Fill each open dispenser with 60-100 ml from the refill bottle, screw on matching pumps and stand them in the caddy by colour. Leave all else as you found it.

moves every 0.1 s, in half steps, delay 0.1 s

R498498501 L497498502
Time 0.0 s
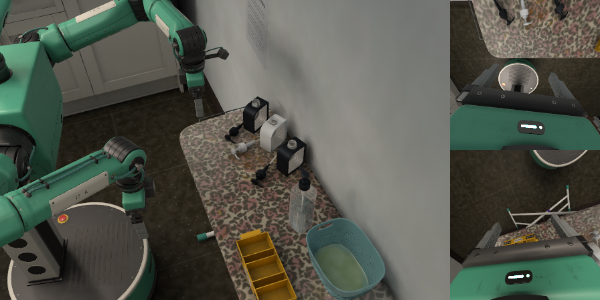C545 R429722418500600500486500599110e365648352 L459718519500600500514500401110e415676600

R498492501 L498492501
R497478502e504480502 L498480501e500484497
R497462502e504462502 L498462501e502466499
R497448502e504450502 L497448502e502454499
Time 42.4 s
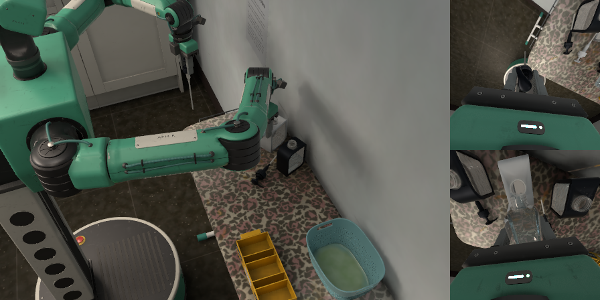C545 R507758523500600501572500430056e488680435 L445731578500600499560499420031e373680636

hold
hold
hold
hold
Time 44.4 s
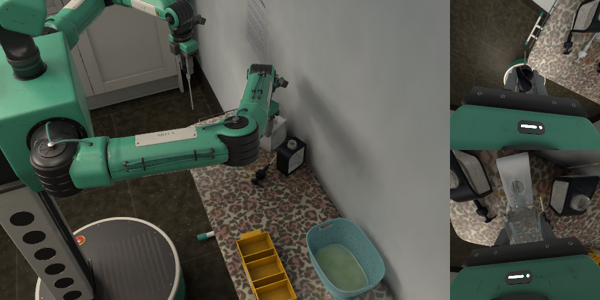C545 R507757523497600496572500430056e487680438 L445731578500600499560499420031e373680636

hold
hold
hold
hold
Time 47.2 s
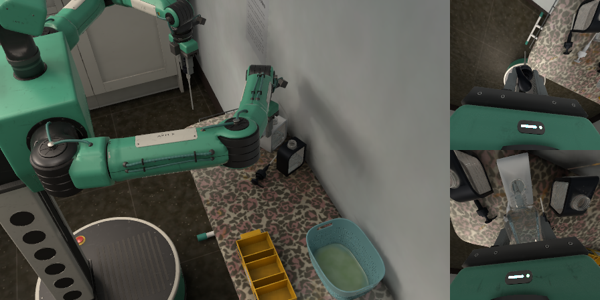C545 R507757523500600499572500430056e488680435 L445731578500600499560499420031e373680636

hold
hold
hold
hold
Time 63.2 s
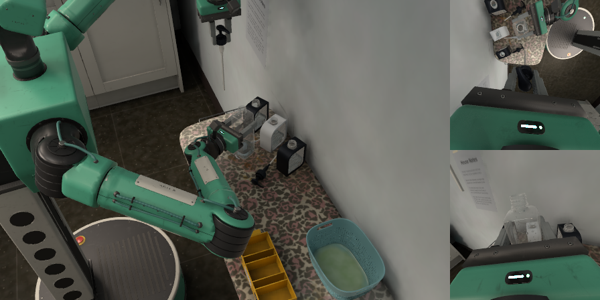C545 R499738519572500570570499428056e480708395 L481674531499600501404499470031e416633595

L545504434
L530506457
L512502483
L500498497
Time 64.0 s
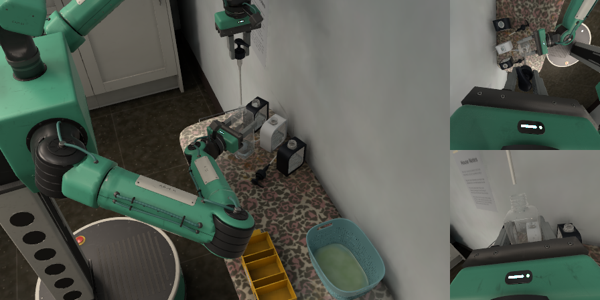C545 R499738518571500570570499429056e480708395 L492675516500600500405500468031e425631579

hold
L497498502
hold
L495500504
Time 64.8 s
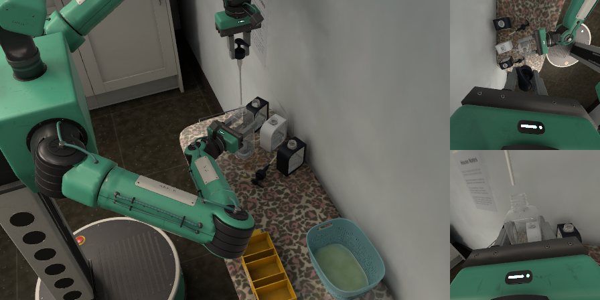C545 R499738518571500570570499429056e480708395 L492675517500600500406500467031e425631580

L496510501
L496526501
L497552502
L497574502
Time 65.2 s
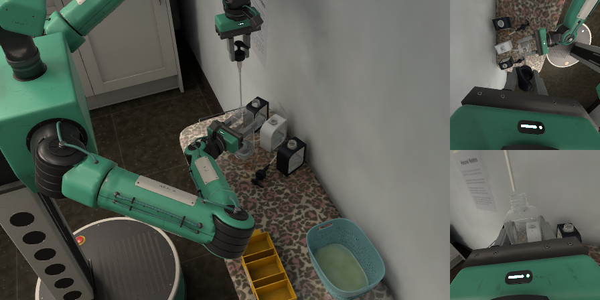C545 R499738518571500570570499429056e480708395 L492679517500600500406500467031e425633581

L497590502
L496596501
L497596500
L497596500
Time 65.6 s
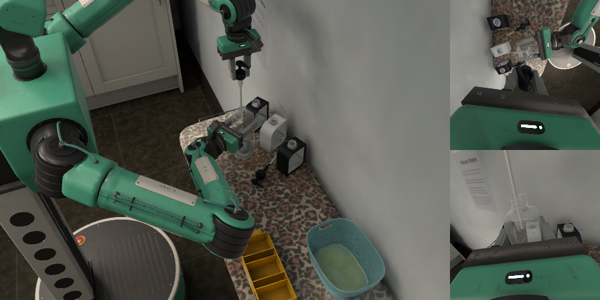C545 R499738518571500570570499429056e480708395 L492696517500600500406500467031e427640583

L497590500
L496584501
L496562501
L497540502
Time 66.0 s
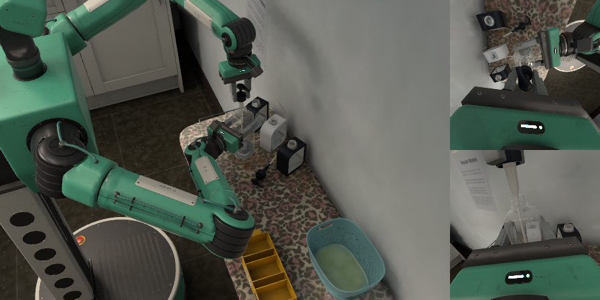C545 R499738518571500570570499429056e480708395 L492717517500600500406500467031e430650585

L498516501
hold
hold
hold
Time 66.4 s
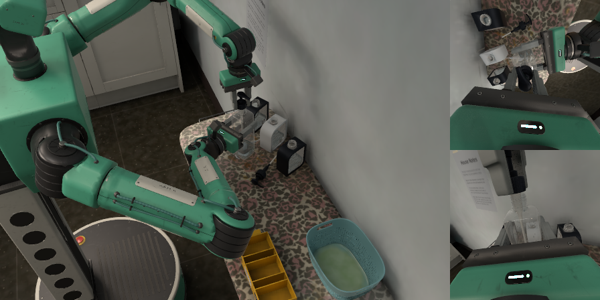C545 R499738518571500570570499429056e480708395 L492721517500600500406500467031e431651585

hold
L497498500
hold
L497496500
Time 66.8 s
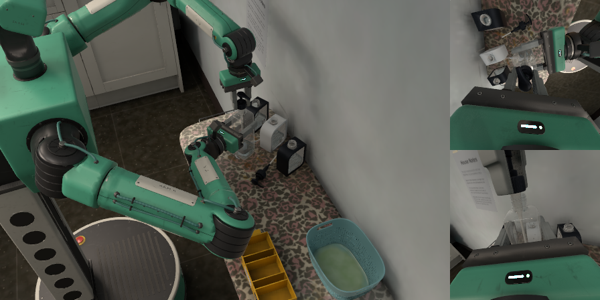C545 R499738518571500570570499429056e480708395 L492721517500600500406500467031e431651585

L497496500
hold
hold
L499502498500496500500
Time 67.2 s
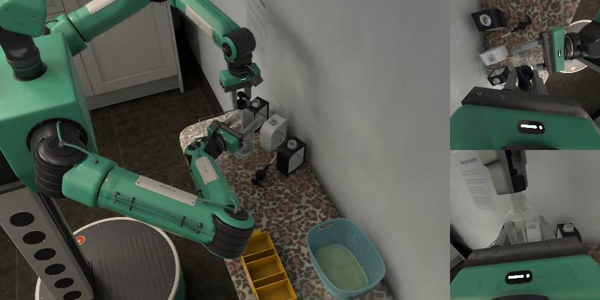C545 R499738518571500570570499429056e480708395 L492721517500600500406500467031e431651585

L499506496500490500500
L499508496500486500500
L499506498500490500500
L498504501500508500500
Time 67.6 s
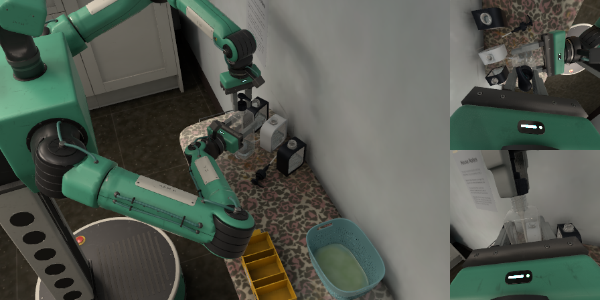C545 R499739518571500570570499429056e480708395 L492722516500600500408500460031e431652584

L497506502500526500500
L497510502500536500500
L498512501500540500500
L497512500500540500500
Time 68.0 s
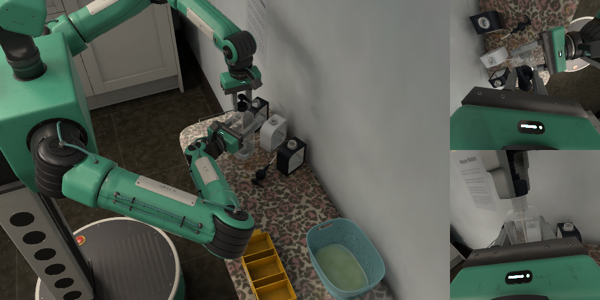C545 R499739518572501570570500428056e480708395 L492723516500600501403500477031e432653585

L497512500498538501500
L497512500498524501500
hold
hold
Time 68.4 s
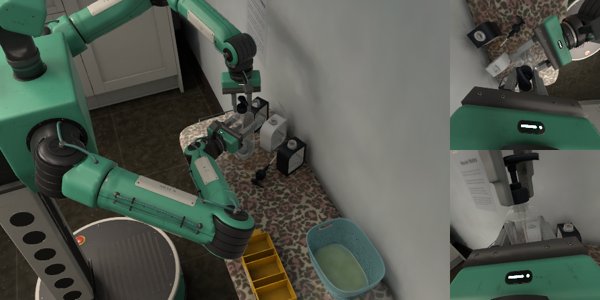C545 R499739518572501570570500428056e480708395 L492725516500600501400500498031e432655585

hold
hold
L497500500500548500500
L497500500498594501500
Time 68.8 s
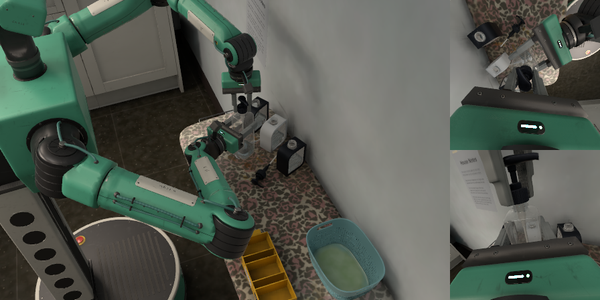C545 R499739518572500570570500428056e480708395 L492725516500600501400500498031e432655585

R497496502 L497500500498614501500
L497500500498614501500e504516499
L496500498498614501500
L496500498498616501500
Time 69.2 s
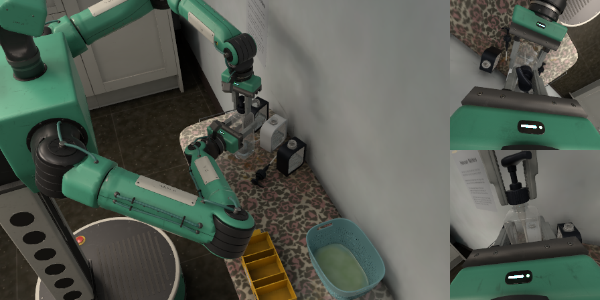C545 R499739518572501570570500428056e480708395 L492725516500600501424500565031e432658586

L496500498498616501500
L497500500498616501500
L496500501498616501500
L496500501500616500500
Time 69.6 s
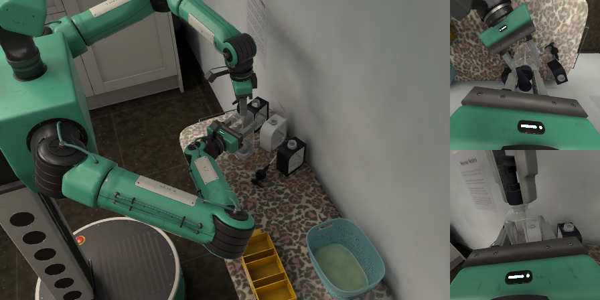C545 R499738518572501570570500428056e480708395 L492725516501600501497499600031e433661587

L496500501500614500500
L497502500501614502500
L497500500501616502500e505510494
L498500501501616502500
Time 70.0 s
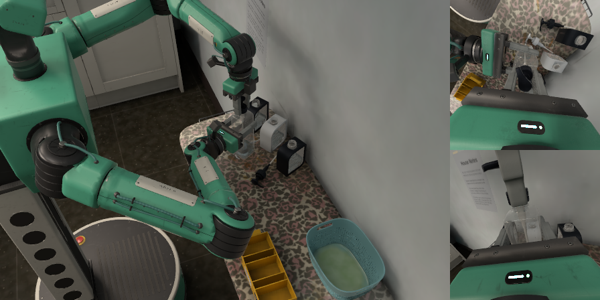C545 R499738518572500570570500428056e480708395 L492725516501600500571499570031e433664587

L497500502500614500500
L497500502500614500500
L497500502500614500500
L498500501501614502500
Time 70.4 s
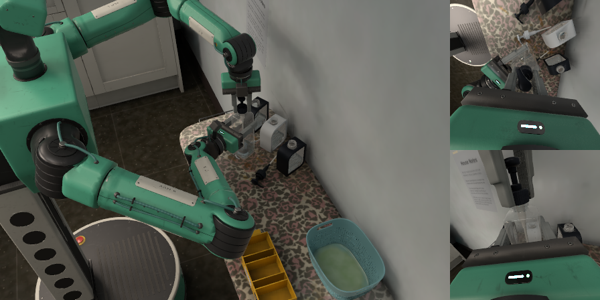C545 R499738518572500570570500428056e480708396 L492725516501600500600499495031e433666588

L498500501502614499500
L498500501502614499500e504504495
L498500501500614500500
L498500501500614500500
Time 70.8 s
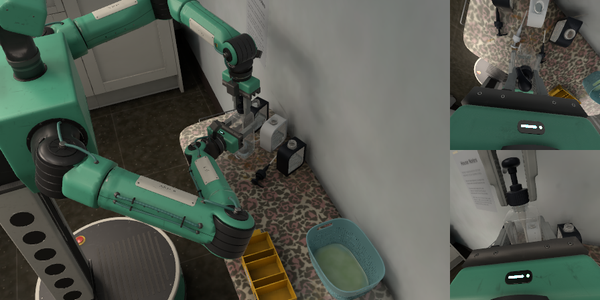C545 R499738518572500570570500428056e480708396 L492725516500600500555500417031e433668588

L497500500502614499500
L497500500502614499500
L497500500500614500500
L500500500500606500540
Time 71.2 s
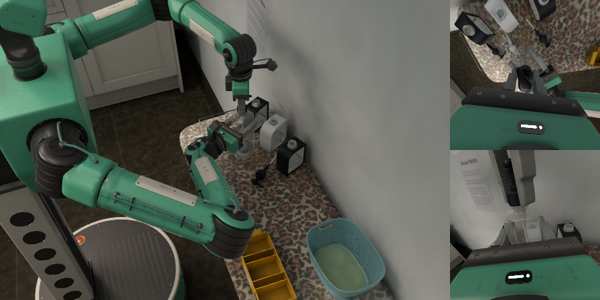C545 R499738518572500570570500428056e480708395 L492725516500600501486501401031e433670588

L500500500499568498540
L497500500499526498540
L496498501500504500532
hold
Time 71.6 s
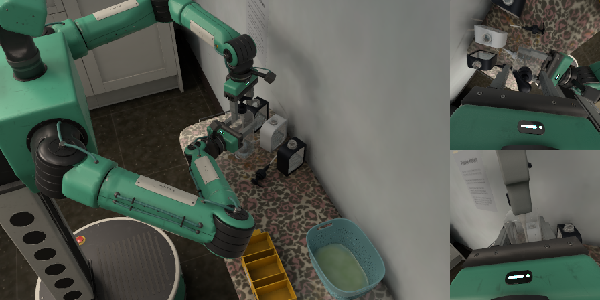C545 R499738519571500570570499429056e480708396 L492726516500600500440500420074e433671588

hold
L498498501500492500500
L498498501500452500500
L498498501500410500500e502494496
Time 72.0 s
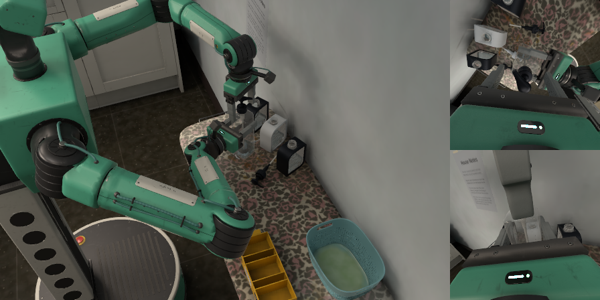C545 R499738518571500570570499429056e480708396 L492725516500600500444500417088e433671588

L497496500500388500500
L497496500502384499500
L498498501502382499500
L498498501500382500500
